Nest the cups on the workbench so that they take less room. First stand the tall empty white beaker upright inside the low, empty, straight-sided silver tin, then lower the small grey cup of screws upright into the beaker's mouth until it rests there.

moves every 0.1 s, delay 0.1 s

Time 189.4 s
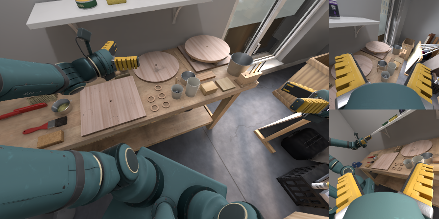C558 R592572310413507549549534580087e594519231 L467564348568507573573501432087e444509246

hold
L504503502499500501500
L511509505497501503500
L521516511494501507500
L529523516491501509500
L536527518490502511500
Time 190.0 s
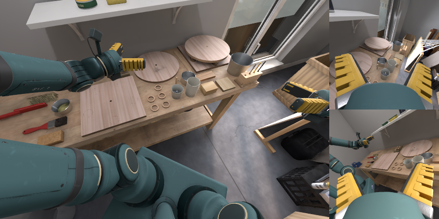C558 R592572310413507549549534580087e594519231 L473568351568516572572501431087e443509249

L538529519489502512500
L539530519489502513500
L540531519488502513500
L540531520488502513500
L540531521488502513500
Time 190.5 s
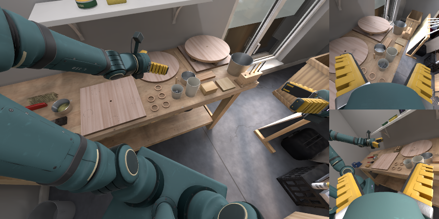C558 R592572310413507550549534580087e594519231 L493584361564544563569502428087e439509267

L538529519489502512500
L535527517490502511500
L533525516491502510500e498518552
L531524516491502510500e494524554
L530523517491501510500e496528554
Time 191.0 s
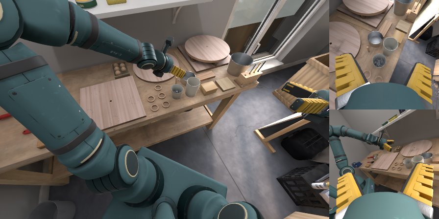C558 R592572310413507550549534580087e594519231 L511598371555567550566502425087e438515294

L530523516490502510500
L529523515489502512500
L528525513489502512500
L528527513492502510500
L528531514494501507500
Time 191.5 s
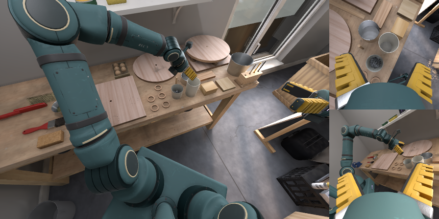C558 R592572310413507550549534580087e594519231 L527611378542584534563501422087e440531321

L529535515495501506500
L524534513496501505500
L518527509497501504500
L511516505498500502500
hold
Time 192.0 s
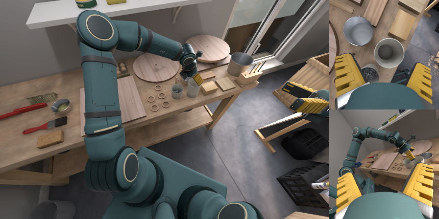C558 R592572310413507550549534580087e594519231 L539627385534590526561500421087e453546337

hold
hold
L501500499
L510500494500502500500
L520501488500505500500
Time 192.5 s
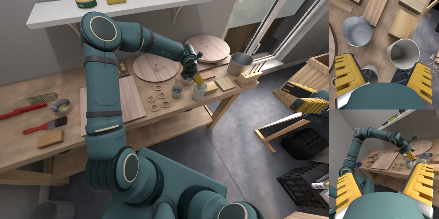C558 R592572310413507549549534580087e594519231 L540627385534590526561500421087e455547338

L528504483500507500500
L528509483500507500500
L520517488
L510523496
L505525500500500500500
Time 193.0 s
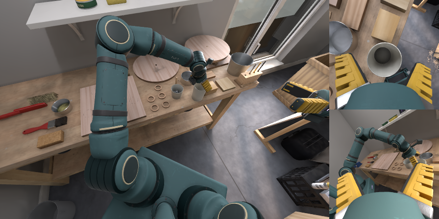C558 R592572310413507549549534580087e594519231 L552632378536591523554500416087e462550341

L502522501
L501513501
hold
hold
L500500499500500500461
hold
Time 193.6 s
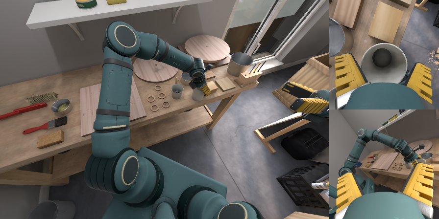C558 R592572310413507549549534580087e594519231 L553640378536591523554500416087e466554343

hold
hold
hold
L500500500
hold
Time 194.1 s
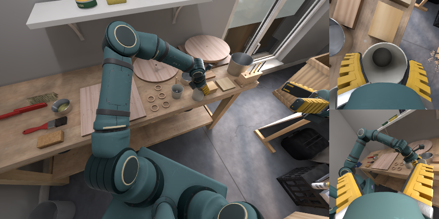C558 R592572310413507549549534580087e594519231 L553640378536591523554500416073e466554343

hold
L500493500
L500484501
L500472501
L498463504
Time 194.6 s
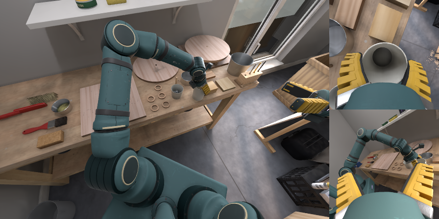C558 R592572310413507549549534580087e594519231 L553637378536590523554500416073e465553342

L495460514500498500500
L491464526500496500500
L488476535500495500500
L488488537500495500500
L489497533500495500500
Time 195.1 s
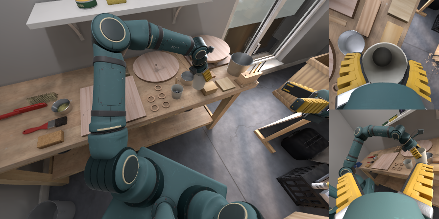C558 R592572310413507549549534580087e594519231 L550619387535591524557500418073e461549340

L493500522500496500500
L496500512
hold
hold
hold
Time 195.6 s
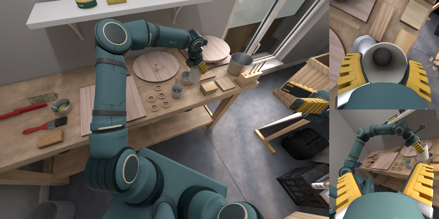C558 R592572310413507549549534580087e594519231 L546618398533591526562500421073e460552342

L498501507500499500500
L495502516500498500500
L491503526500496500500
L488505533500495500500
L488511533501495500500
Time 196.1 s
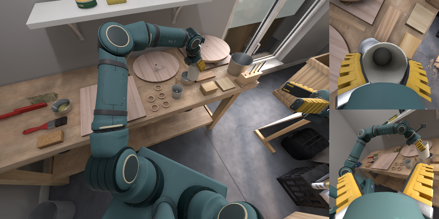C558 R592572310413507550549534580087e594519231 L543619405532591527565500424073e461555343

L490518528501495500500
L493526518
L497531507
L500531501
L501526499
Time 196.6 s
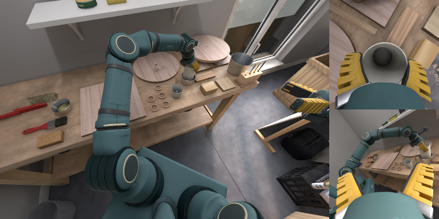C558 R592572310413507550549534580087e594519231 L540631415531591529569500427073e463564348

L500519499
L500513500
L499506500
L500502500
hold
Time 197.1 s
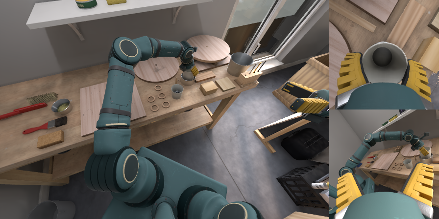C558 R592572310413507549549534580087e594519231 L540639415531590530569500427072e464568349

hold
L500501500500500500511
hold
hold
hold
hold
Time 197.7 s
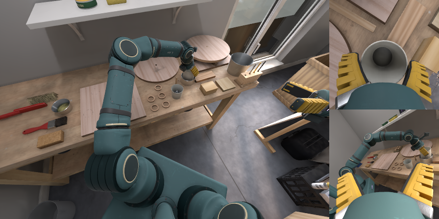C558 R592572310413507549549534580087e594519231 L540639415531591529569500427086e464568349

hold
hold
hold
L500489500
L499478499
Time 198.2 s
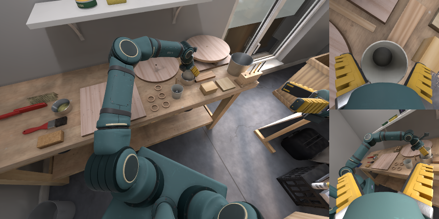C558 R592572310413507549549534580087e594519231 L540639415531591529569500427087e464568349

L495467492
L488466481
L479476468499499500500
L471494457
L468504452499499500500
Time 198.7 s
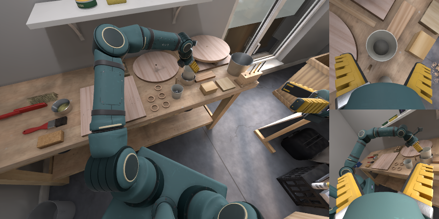C558 R592572310413507549549534580087e594519231 L534625406530591530569500428087e457556344

L468509451
L472516455499499500500
L474524460499499501500
L481526470
L488523481
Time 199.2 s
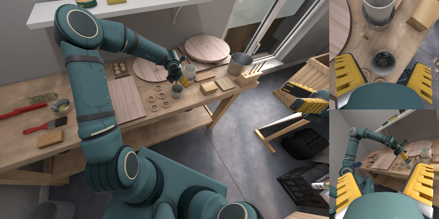C558 R592572310413507549549534580087e594519231 L519633383529591530571500429087e445542333

L494515490
hold
hold
hold
L502507502
L503515503
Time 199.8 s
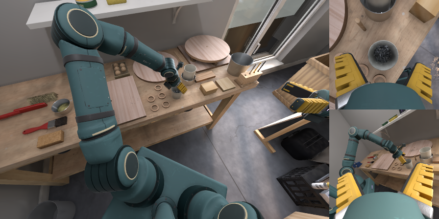C558 R592572310413507549549534580087e594519231 L517638379529591529571500429087e445541332

L504520504
L504520505
L503518504
L503514503
L501508502
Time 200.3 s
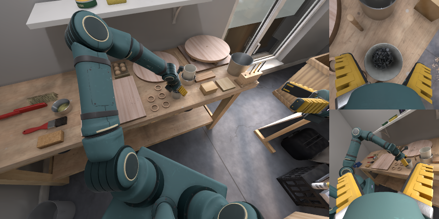C558 R592572310413507550549534580087e594519231 L518647381529591529570500429087e448546337

hold
hold
L500499500500500500461
hold
L500500500
hold
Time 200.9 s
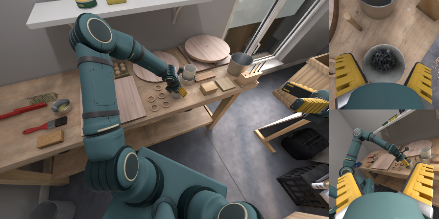C558 R592572310413507549549534580087e594519231 L519649381529591529571500429087e449547338

hold
hold
hold
hold
hold
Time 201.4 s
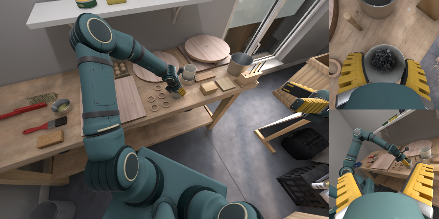C558 R592572310413507549549534580087e594519231 L519649381529591529571500429069e449547338

hold
L500491500
L500481500
L500466500e489485488
L500456501e486483484
L503448505e487482483
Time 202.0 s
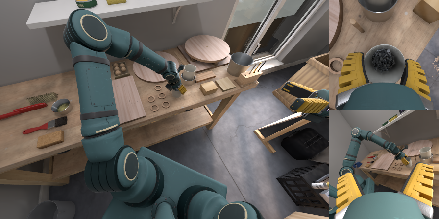C558 R592572310413507549549534580087e594519231 L519642381529591529571500429069e447544335

L507447511
L516454523
L523467535
L529483545500501499500
L531494549
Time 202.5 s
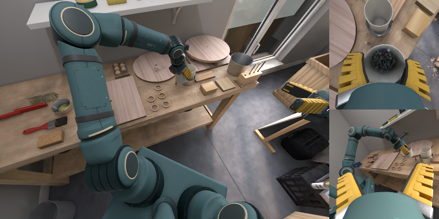C558 R592572310413507549549534580087e594519231 L524618390529591529570500429069e446541333

L529501546501501500500
L527502542501501500500
L522501534501501500500
L515501524
L508500512
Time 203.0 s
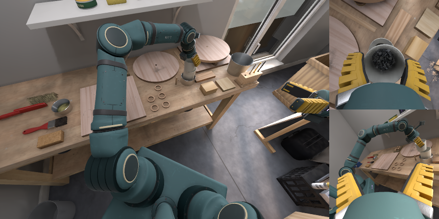C558 R592573310413507550549534580087e594519231 L538617412530591528569499427069e460557344

L502500504
hold
hold
hold
hold
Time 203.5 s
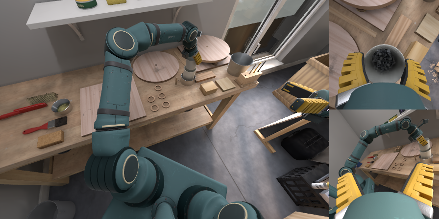C558 R592573310413507550549534580087e594519231 L540617415530591529569500427069e464559346

L500500499
L500504499
L499509500
L499514500
L500517500
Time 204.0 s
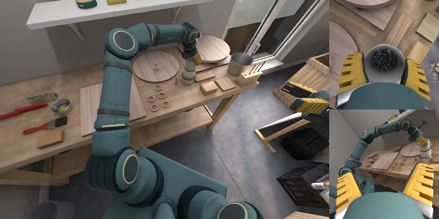C558 R592573310413507549549534580087e594519231 L540619415530591529569500428069e463560346

L500520500
L501521500
L500520500
L500516500
L499512500
